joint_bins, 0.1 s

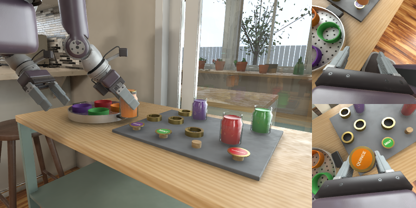R joints -28 18 77 78 -115 38 -11, 431 -136 104, 58 -33 -75, -49 -87 1, 59. L joints 9 53 27 123 -60 -51 150, 320 79 94, 21 -64 -73, -95 -32 1, 79. Torso joints 779. Base. Camera -83 -546 245, 83 51 -22, 52 -85 2

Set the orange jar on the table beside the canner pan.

109 133 129 126 137 131 133 133 128 128 128 128 128 128 128 214 128 128 128 128
